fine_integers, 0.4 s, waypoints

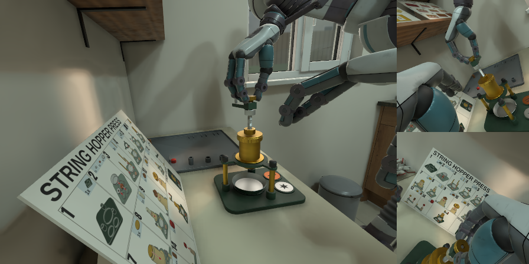R 593 -30 288, 0 1 -100, 97 23 0, 19, tips 21 39 153, 33 80 154, 9 77 154. L 536 191 235, 26 -36 -90, -51 73 -44, 119, tips 21 14 152, 30 -130 154, 6 -130 154. Base. Camera 742 435 344, -1 -95 -30, -100 4 -7
59275,-2994,28803,-19484,-24574,-78,1861,2110,3919,15311,3346,7966,15419,882,7674,15439,53560,19146,23483,-8815,27925,-6532,11900,2136,1355,15193,2993,-12973,15355,582,-13026,15444,0,0,0

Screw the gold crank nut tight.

59289,-2731,28792,-26606,-16744,-19,395,2304,5129,14994,3267,7436,15321,879,7043,15203,53554,19184,23478,-8814,27923,-6550,11900,2134,1349,15194,2996,-12957,15361,582,-13008,15449,9,6,2
